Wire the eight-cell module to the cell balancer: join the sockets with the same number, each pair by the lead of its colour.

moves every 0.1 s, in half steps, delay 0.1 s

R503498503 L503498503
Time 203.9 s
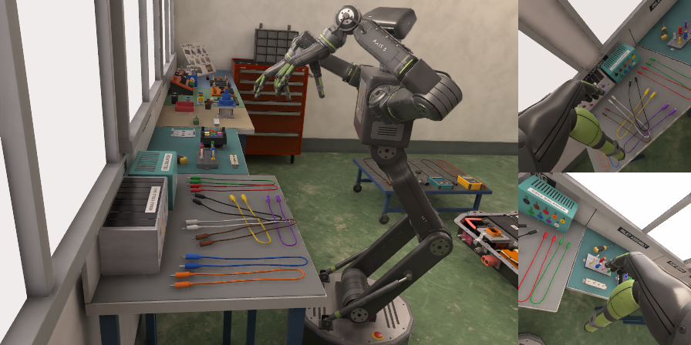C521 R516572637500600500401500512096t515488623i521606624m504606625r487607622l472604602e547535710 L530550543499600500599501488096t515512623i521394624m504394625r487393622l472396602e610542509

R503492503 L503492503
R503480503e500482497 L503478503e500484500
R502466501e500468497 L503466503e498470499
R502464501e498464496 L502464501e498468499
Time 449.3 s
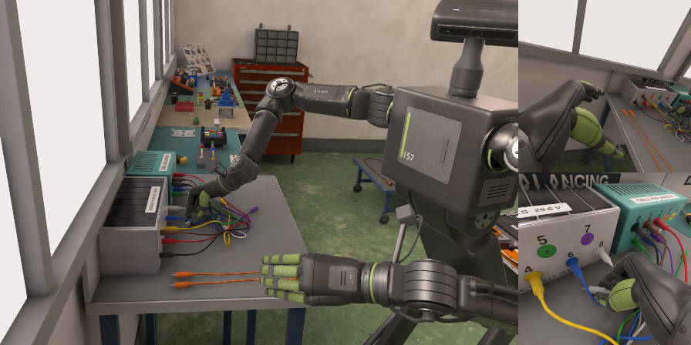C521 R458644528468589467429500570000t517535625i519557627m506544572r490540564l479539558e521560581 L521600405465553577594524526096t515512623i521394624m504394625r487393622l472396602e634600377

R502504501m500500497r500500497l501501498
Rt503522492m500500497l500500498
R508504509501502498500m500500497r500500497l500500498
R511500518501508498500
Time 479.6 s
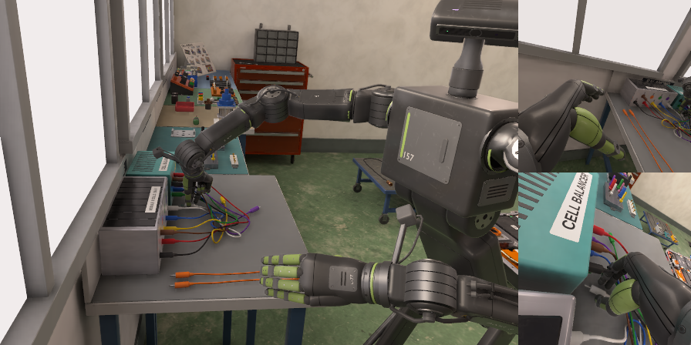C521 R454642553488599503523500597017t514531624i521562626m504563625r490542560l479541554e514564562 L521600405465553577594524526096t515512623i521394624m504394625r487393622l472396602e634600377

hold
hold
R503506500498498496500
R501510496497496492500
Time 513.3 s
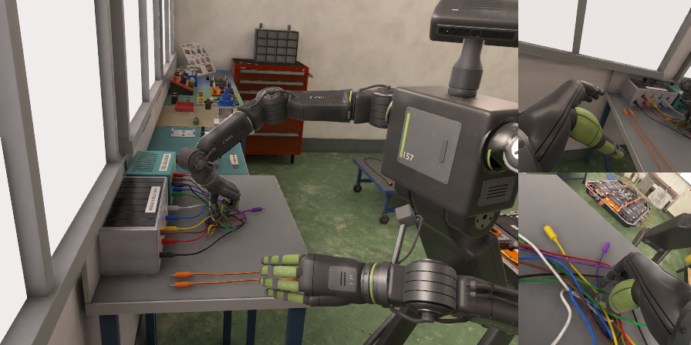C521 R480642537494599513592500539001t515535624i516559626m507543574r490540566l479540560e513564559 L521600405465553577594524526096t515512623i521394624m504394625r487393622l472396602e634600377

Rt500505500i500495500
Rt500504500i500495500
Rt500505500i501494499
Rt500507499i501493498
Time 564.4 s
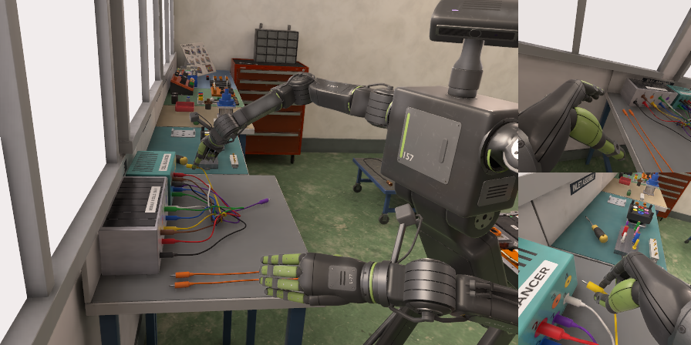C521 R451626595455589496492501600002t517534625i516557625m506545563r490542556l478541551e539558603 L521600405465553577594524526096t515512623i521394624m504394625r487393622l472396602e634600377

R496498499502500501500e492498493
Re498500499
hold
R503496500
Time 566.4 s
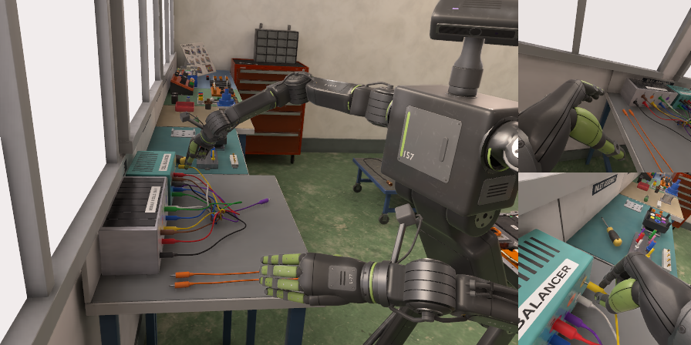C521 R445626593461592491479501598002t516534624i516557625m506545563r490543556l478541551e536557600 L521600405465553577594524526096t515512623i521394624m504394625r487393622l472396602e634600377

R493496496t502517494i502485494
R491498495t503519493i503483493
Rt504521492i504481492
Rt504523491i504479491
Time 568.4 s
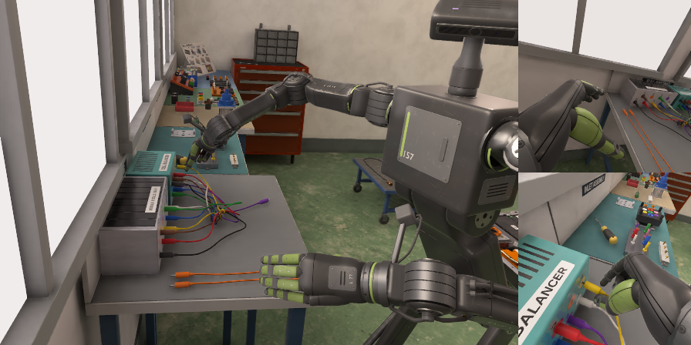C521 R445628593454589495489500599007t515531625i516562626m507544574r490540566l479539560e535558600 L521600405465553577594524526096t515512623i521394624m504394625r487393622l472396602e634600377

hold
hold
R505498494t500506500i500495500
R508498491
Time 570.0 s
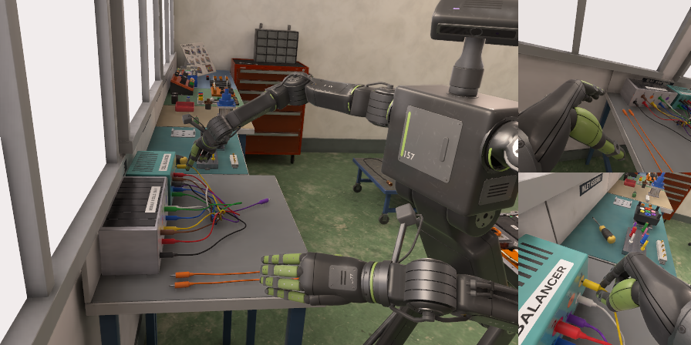C521 R446627593455589496491500600000t515539624i517555625m507544568r490540560l479540554e534558599 L521600405465553577594524526096t515512623i521394624m504394625r487393622l472396602e634600377

R491496495499498502500t503525488i504474487m500500497r500501498l500501498
Rm500500497r500501498
R494494495l500501499
hold
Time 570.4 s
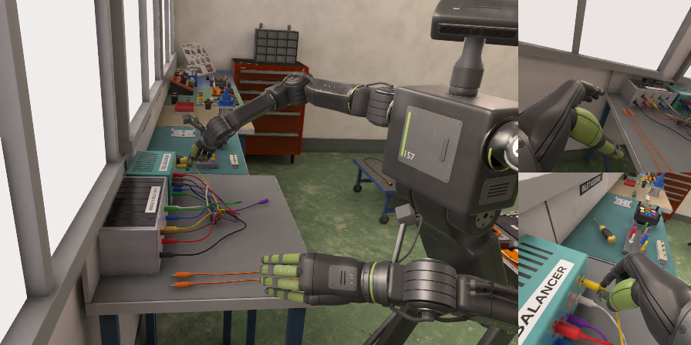C521 R446628593455589496491500600000t515540623i516555625m507544564r490541557l478541552e534558599 L521600405465553577594524526096t515512623i521394624m504394625r487393622l472396602e634600377

R490494497m500501499r499501499l500501499
R487492497
R484492494499498502500
R482492490r500502499
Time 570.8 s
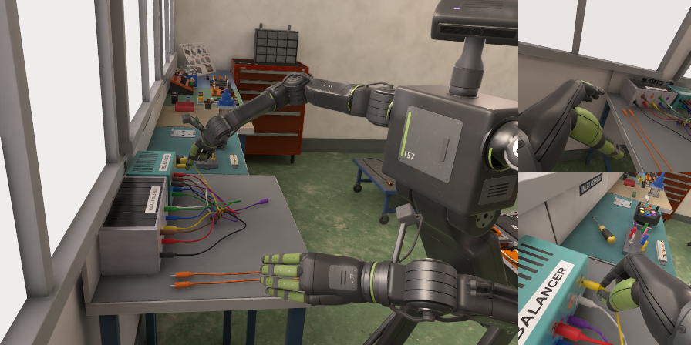C521 R446627593455589496491500600000t514541623i516555625m507545563r490541556l478542551e534558598 L521600406465553577594524526096t515512623i521394624m504394625r487393622l472396602e634600377

R481494489
R478494486
R478494486
hold
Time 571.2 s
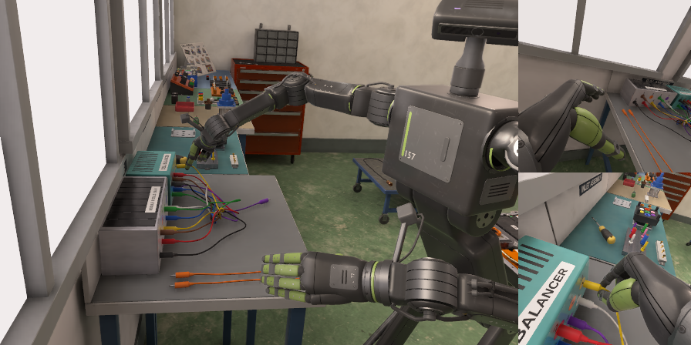C521 R445627593456590496492500600000t513541623i516556625m507545563r490543556l478542551e533558598 L521600406465553577594524526096t515512623i521394624m504394625r487393622l472396602e634600377

hold
hold
hold
hold
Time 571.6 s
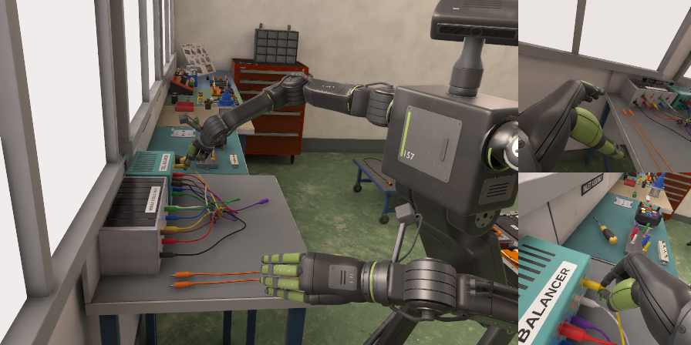C521 R444627593455589496491500600000t514541623i516556625m507545563r490543556l478542551e532558597 L521600406465553577594524526096t515512623i521394624m504394625r487393622l472396602e634600377

hold
hold
hold
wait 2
R502494494t504522490i505474487
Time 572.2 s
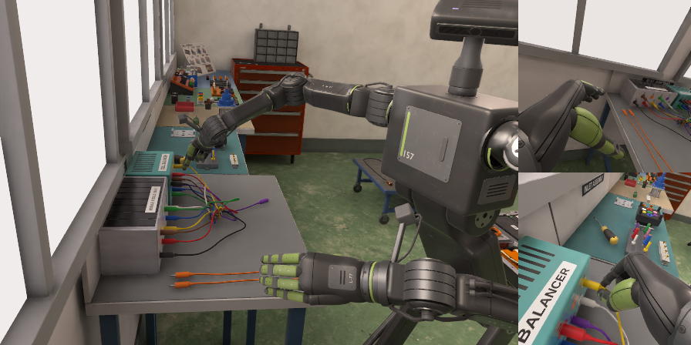C521 R443628593455589496491500600000t514541623i516556625m507545563r490543556l478542551e532558597 L521600406465553577594524526096t515512623i521394624m504394625r487393622l472396602e634600377

R513494498t503510496i503486494m500499503r500500503l500500502
R516484500494502498500t501494501i500502499m500499504r500497505l501497504
R517470502488508495500t499486501i498510500m500499506r500499506l500498506
R520456504481514494500t498485501i498511500r500499504l500499504
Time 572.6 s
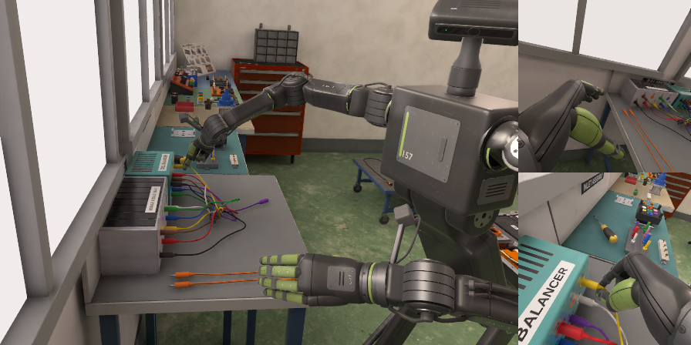C521 R444627593456590494492503600000t516539623i516558625m507544566r490541559l478540554e534558598 L520600405465553577594524526096t515512623i521394624m504394625r487393622l472396602e634600377

R526458506472516492500t499489501r500500502l500500502
R529472506468518494500t500496500i500503500m499500502r500500502l501500502
R529486506468520494500m499500502r500500502
R527494505470520495500m500500502r500500502
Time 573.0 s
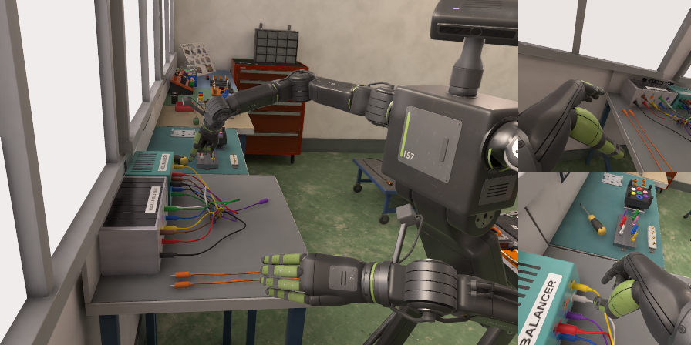C521 R450619593459589481505523597014t515526624i515567625m506544570r490541563l478539557e538556603 L521600405465553577594524526096t515512623i521394624m504394625r487393622l472396602e634600377

R527496505470520498500m500500502r500500502l500500502
R525498505472524499500m500500502
R520498504476528500500m500500502r500499501
R514498499482532503500m500500502r500499501
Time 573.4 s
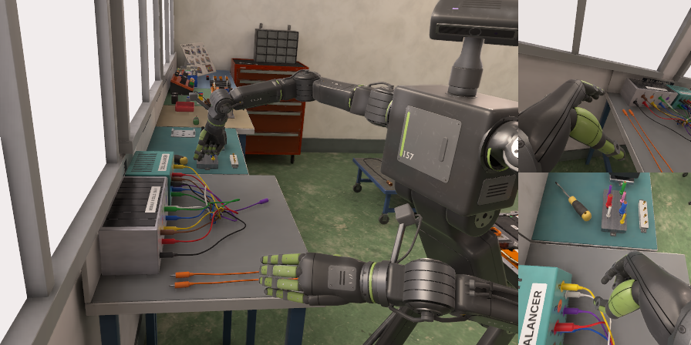C521 R455619594456584469521543588014t515526624i515567625m506543573r490541565l478539560e543556606 L521600406465553577594524526096t515512623i521394624m504394625r487393622l472396602e634600377

R508498499486534504500
R505498497490536502500
R505498497493536502500
R504498495496536502500
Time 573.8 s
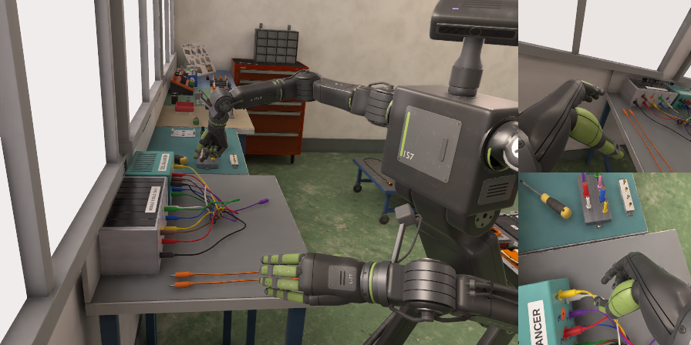C521 R456619594446580474542552575014t515526624i515567625m506543574r490540566l478539560e543556607 L521600405465553577594524526096t515512623i521394624m504394625r487393622l472396602e634600377

R504496495498538499500
R508496491497538497500e480490483 Le498500499
R515496486497536497500
R524496481498536499500
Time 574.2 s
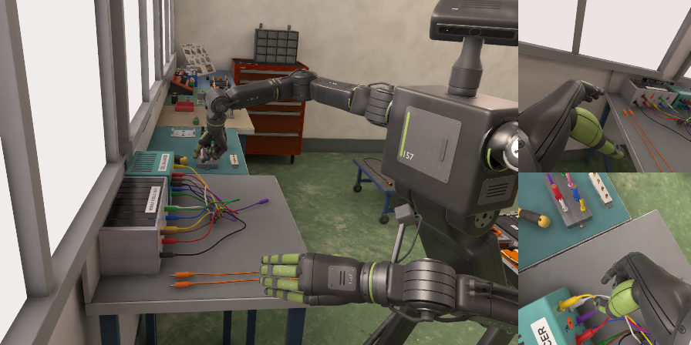C521 R456619593442580488561553559014t515526624i515567625m506543574r490540566l478539560e540556604 L521600405465553577594524526096t515512623i521394624m504394625r487393622l472396602e634600377

R532496475497536497500
R537496469497538497500
R540496466497538497500
R541498464497536497500
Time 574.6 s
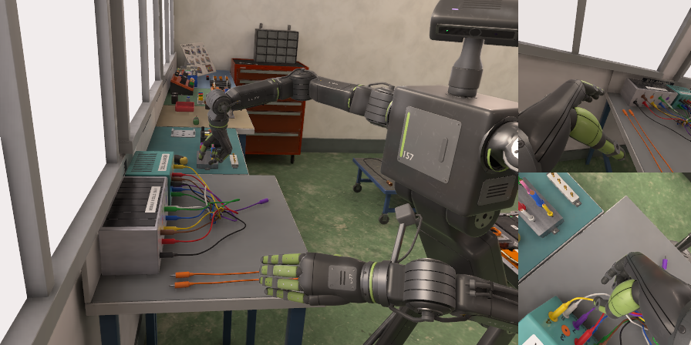C521 R463619588442581503576553539014t515526624i515567625m506543574r490540566l478539560e539555603 L521600405465553577594524526096t515512623i521394624m504394625r487393622l472396602e634599377

R541498464494536498500
R541496464494538498500
R541496467494538498500
R540498471494536495500
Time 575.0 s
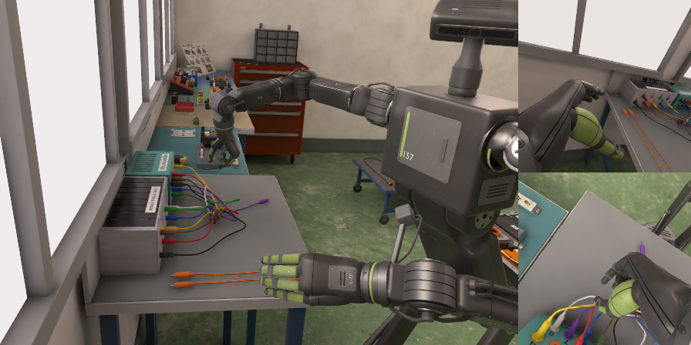C521 R472619581446583515584552514014t515526624i515567625m506543574r490540566l478539560e539555603 L521600405465553577594524526096t515512623i521394624m504394625r487393622l472396602e634600377

R538498477495536493500
R536496483498536490500
R533496489498536487500
R529496493499534486500
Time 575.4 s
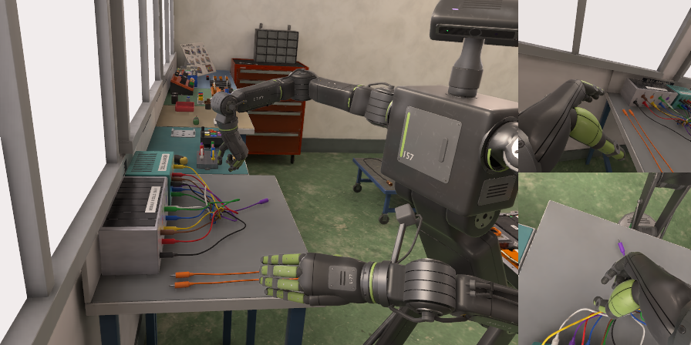C521 R480619577457586526588547490014t515526624i515567625m506543574r490540566l478539560e539555603 L521600405465553577594524526096t515512623i521394624m504394625r487393622l472396602e634600377

R529496496499534486500
R532498496499534483500
R535498493498532480500e494496492
R539496488500530479500e494492492
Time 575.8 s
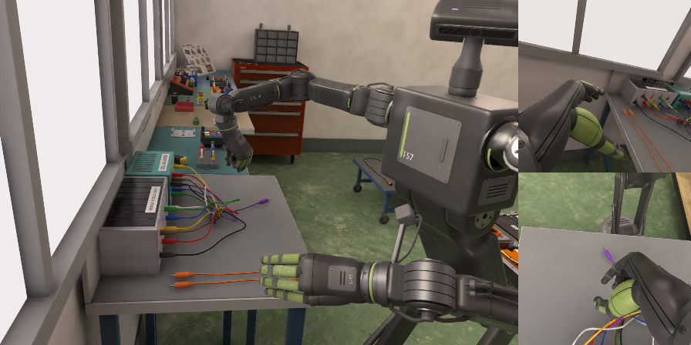C521 R487619577476591534587536467014t515526624i515567625m506543574r490540566l478539560e538555602 L521600405465553577594524526096t515512623i521394624m504394625r487393622l472396602e634600377

R540496484500530479500
R545496481498530477500
R548498478498528477500
R549504476500528476500
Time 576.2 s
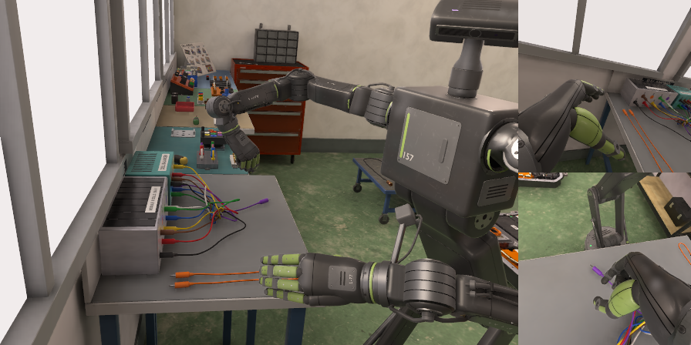C521 R497619573499593536582522447014t515526624i515567625m506543574r490540566l478539560e537555601 L521600405465553577594524526096t515512623i521394624m504394625r487393622l472396602e634600377

R548510475498528475500
R545526478498526475500
R540542481498524477500
R528554489499518483500
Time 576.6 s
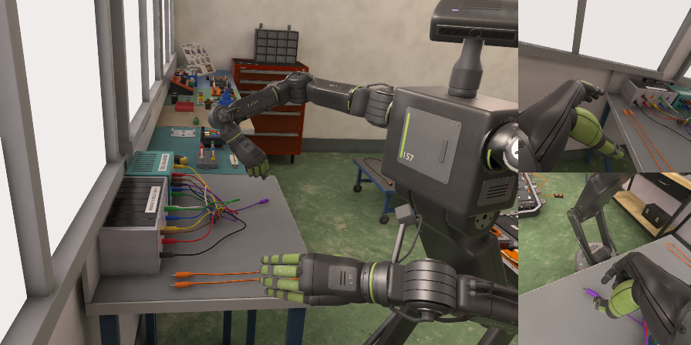C521 R507623568523591534573507432014t515526624i515567625m506543574r490540566l478539560e536557601 L521600405465553577594524526096t515512623i521394624m504394625r487393622l472396602e634600377

R515558497498510490500
R509558502498506496500
R506554502500504497500
R504548501500504497500
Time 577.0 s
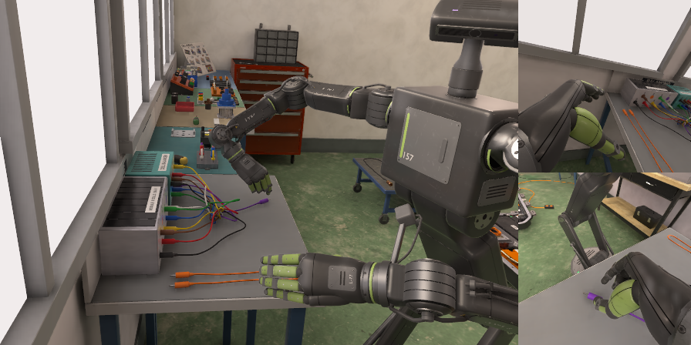C521 R510636567533589531568501426014t515526624i515567625m506543574r490540566l478539560e534561598 L521600405465553577594524526096t515512623i521394624m504394625r487393622l472396602e634600377

R503538500
R503520500
R503504500
hold
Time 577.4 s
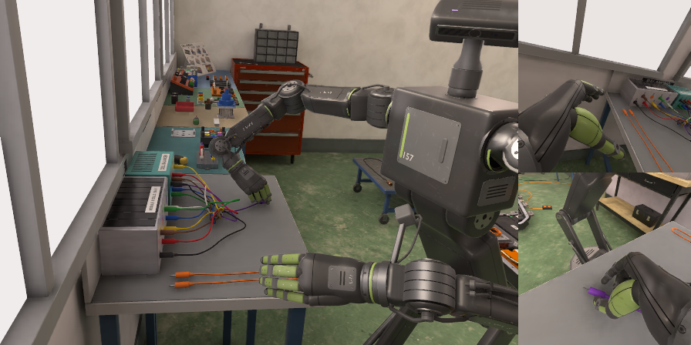C521 R511643567534589530567500425014t515526624i515567625m506543574r490540566l478539560e532564596 L521600405465553577594524526096t515512623i521394624m504394625r487393622l472396602e634600377

hold
R496506502t500503500i500496500
R493514502
R496510502t500503500i500496500
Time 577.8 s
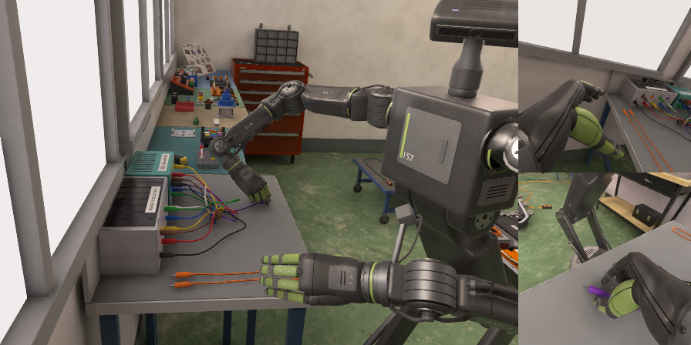C521 R510644568534589530567500425012t515528624i515566625m506543574r490540566l478539560e532564596 L521600405465553577594524526096t515512623i521394624m504394625r487393622l472396602e634600377

Rt499503501i500495500
hold
Rt499504500i500494500
Rt499506500i501494500
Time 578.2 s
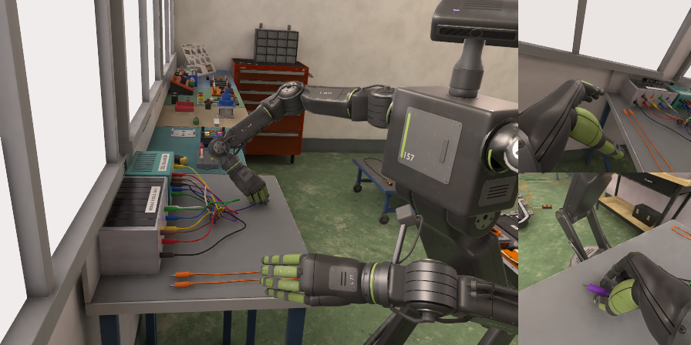C521 R509644567534589530567500425008t516529625i516562626m506543574r490540566l478539560e531565595 L521600405465553577594524526096t515512623i521394624m504394625r487393622l472396602e634600377

Rt498506500i500493500
R503504503t498507499i500492499
R503502503t499509499i501491499
R502490504500498503500t499507499i501491498
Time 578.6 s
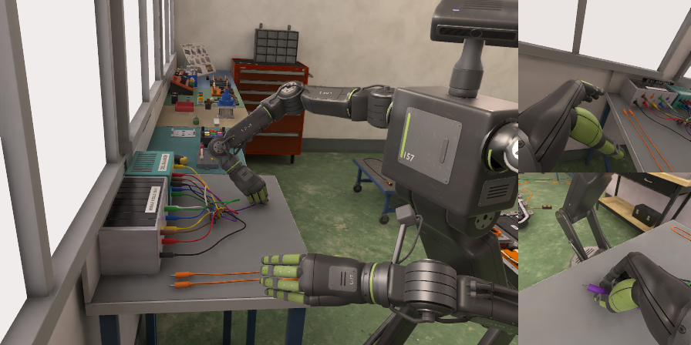C521 R510644567534589530567500425003t516533625i515559627m506543574r490540566l478539560e531564595 L521600405465553577594524526096t515512623i521394624m504394625r487393622l472396602e634600377

R498478506502494504500t500509497i502488496m500500499r500500499l501500499
R495474506504484511500t501516494i503483493m500500497r500500497l501500497
R496478507506474518500t501514495i502487495
R496482507506470521500t501512496i502490496m500500497r500500497
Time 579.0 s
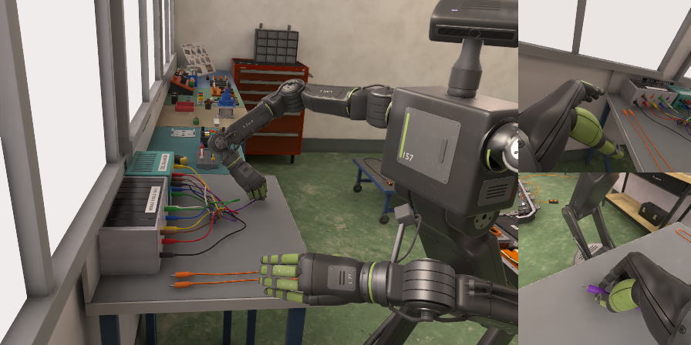C521 R508641569526590534573505431001t515534625i516556626m506544572r490540564l479540558e532563596 L520600405465553577594524526096t515512623i521394624m504394625r487393622l472396602e634600377

R493486508507470519500m500500497r500500497l501500498
R493490508507470519500t501511497m500500497l501500498
R491490508507468519500m500500497r500500497l500500498e505486507
R489488507505466515500m500500497r500500497l500500498e499484502
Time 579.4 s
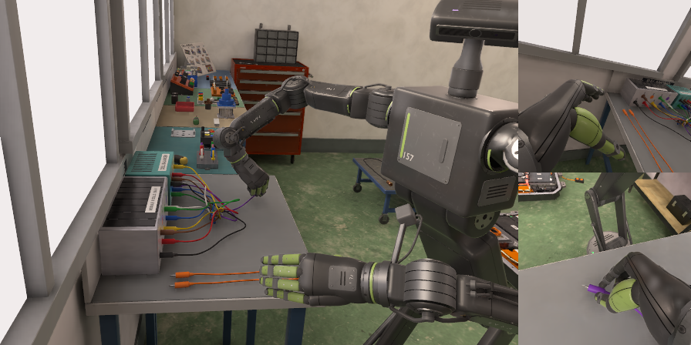C521 R506638571503591542584520450001t515534625i516557626m506544569r490540561l479540555e534560599 L521600405465553577594524526096t515512623i521394624m504394625r487393622l472396602e634600377

R486486504505464510500e495490493
R484486500506464505500t502511497m500500497r500501498l500501498
R481484497506464502500
R479484497505464497500
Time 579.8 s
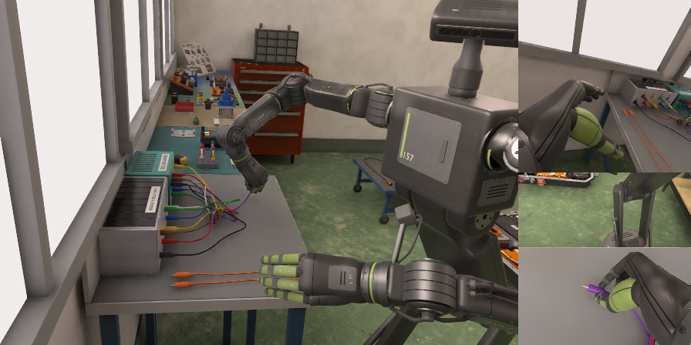C521 R501636572486588544593528475001t516534625i516557626m506544565r490540558l479540553e534558598 L521600405465553577594524526096t515512623i521394624m504394625r487393622l472396602e634600377

R478482495505464494500m500501498r499501499l500501499
R478482495507464492500
R477482493506466490500
R477482490506466487500i501489497r500501499l500501499
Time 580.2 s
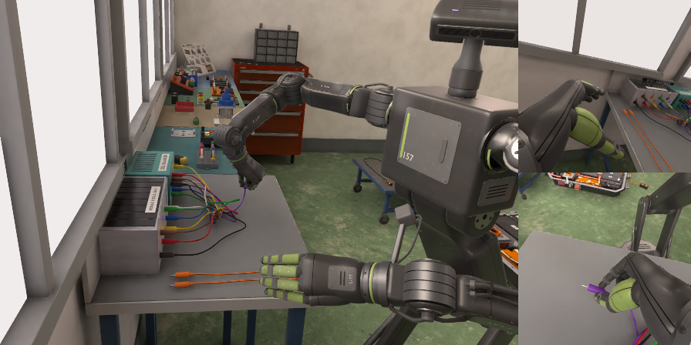C521 R496633571478588543597524502002t516534625i516557626m506545563r490541557l478541552e530557594 L521600405465553577594524526096t515512623i521394624m504394625r487393622l472396602e634600377

R476482488506466487500
R476482488506466487500
R476484488506466487500
R476484485505466488500
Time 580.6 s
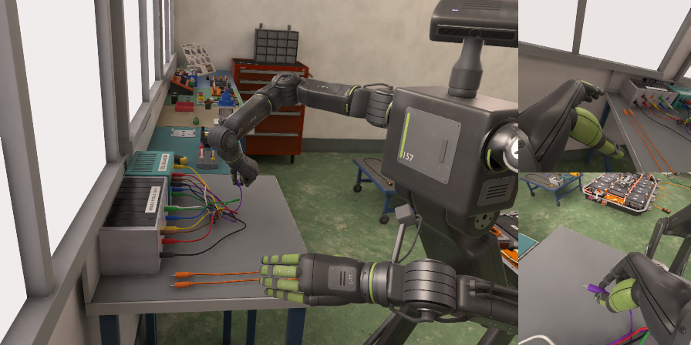C521 R490629568476588541595513528001t516534625i516557627m506545563r490542556l478542551e525556587 L521600405465553577594524526096t515512623i521394624m504394625r487393622l472396602e634600377

R476484482505466488500
R476484482505464491500
R477486480505464494500e485486471
R477488478504464495500
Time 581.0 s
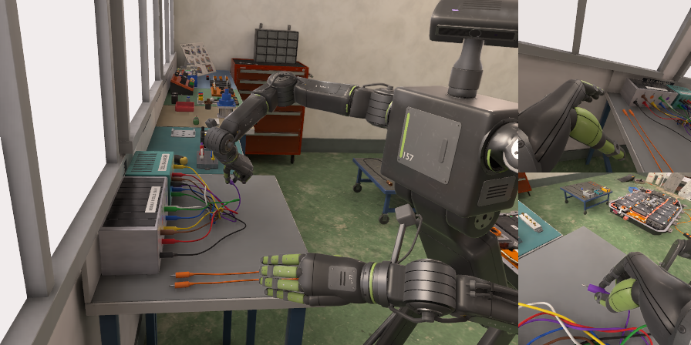C521 R484626564473589537585504552001t516534625i516557627m506545563r490542556l478542551e521555581 L521600405465553577594524526096t515512623i521394624m504394625r487393622l472396602e634600377

R477488475502464494500
R478490473501462496500
R478490471501462498500
R478490471500464500500
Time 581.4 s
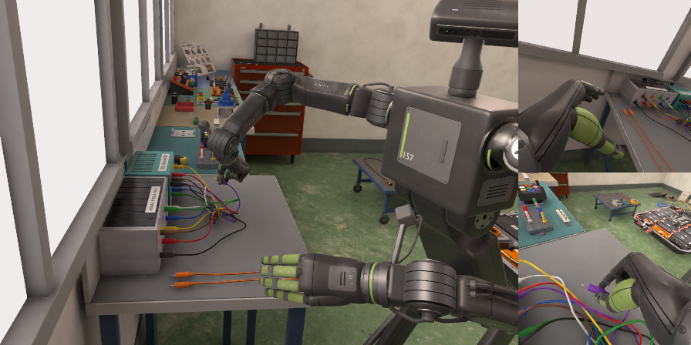C521 R479624558466589530568500574001t516534625i516557627m506545563r490542556l478542551e519553577 L521600405465553577594524526096t515512623i521394624m504394625r487393622l472396602e634600377

R478490468500464500500
R478492468500462500500
R475494468500462500500
R473496467499462502500
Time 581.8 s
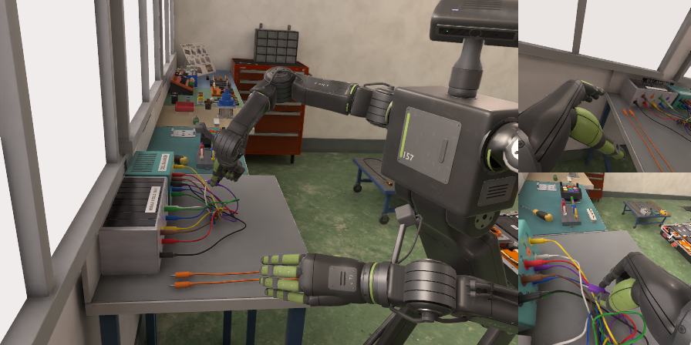C521 R473623551460589520545500589001t516534625i516557627m506545563r490542556l478542551e518551574 L521600405465553577594524526096t515512623i521394624m504394625r487393622l472396602e634600377

R472496462499464502500
R467498459500464500500
R463502458500464500500
R461504459500468500500
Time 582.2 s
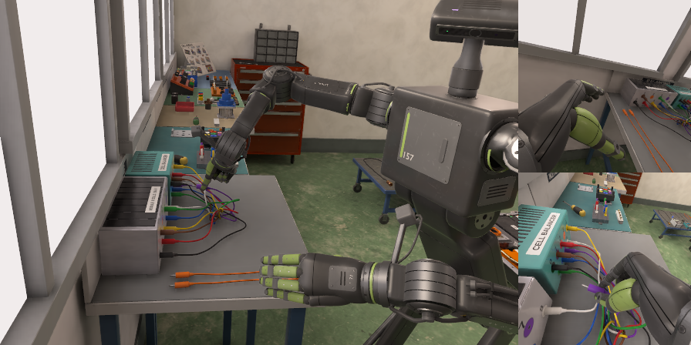C521 R465623542456589508519500598001t516534625i516557627m506545563r490542556l478542551e517550571 L521600405465553577594524526096t515512623i521394624m504394625r487393622l472396602e634600377

R463506463499474502500t502512497i502488496r500501499
R465506464499478502500t502511497
R466506466499480502500
R471506470500482500500i502489496
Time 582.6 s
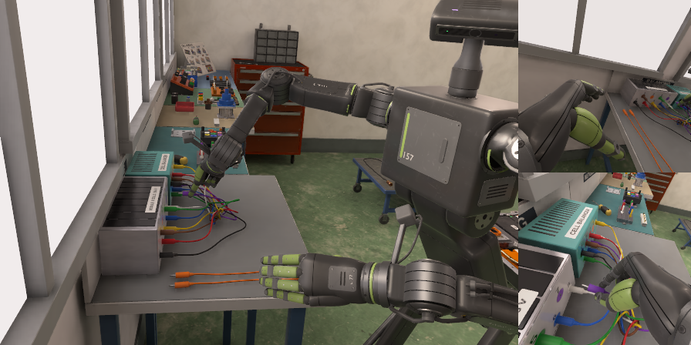C521 R457625533455589500500500600001t516534625i516557627m506545563r490543556l478542551e515551566 L521600405465553577594524526096t515512623i521394624m504394625r487393622l472396602e634600377

R475506476500484500500
R488502487
hold
hold
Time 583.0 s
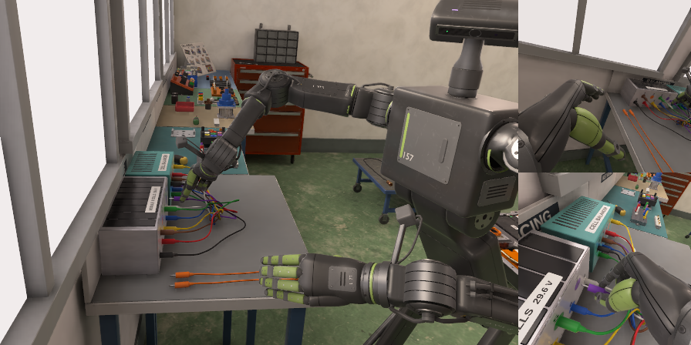C521 R452626529455589496491500600001t516534625i516557626m506545563r490543556l478542551e514552562 L521600405465553577594524526096t515512623i521394624m504394625r487393622l472396602e634600377

hold
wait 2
R500498503
hold
hold
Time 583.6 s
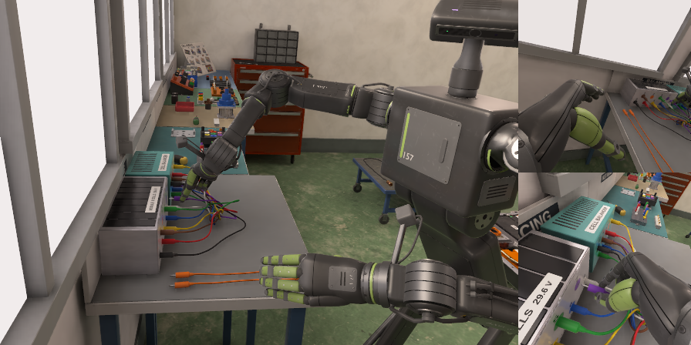C521 R452626529455589496491500600001t516534625i516557626m506545563r490543556l478542551e514552562 L521600405465553577594524526096t515512623i521394624m504394625r487393622l472396602e634600377

hold
R497498500500500497500
R491498498500500494500
R487498497501500496500
R489498498
